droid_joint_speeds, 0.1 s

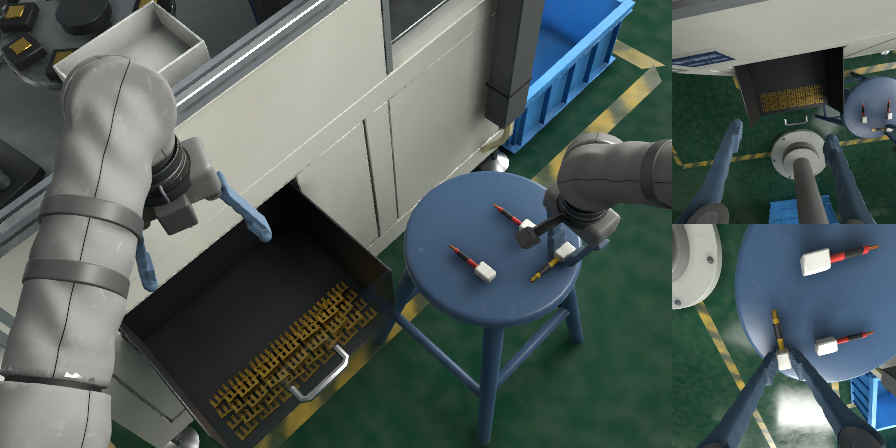R joints 39 14 -74 33 67 -57 -61, 531 -249 76, 7 -8 -99, 97 25 5, 19. L joints 45 29 -42 80 92 -126 75, 588 252 399, 0 0 -100, 0 -100 0, 124. Camera 160 187 1044, 52 -11 -85, -40 -91 -12

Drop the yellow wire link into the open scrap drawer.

[0.00, 0.45, -0.04, 1.02, -0.09, -0.51, 0.69, 1.00, 0.00, 0.00, 0.00, 0.00, 0.00, 0.00, 0.01, 0.00]
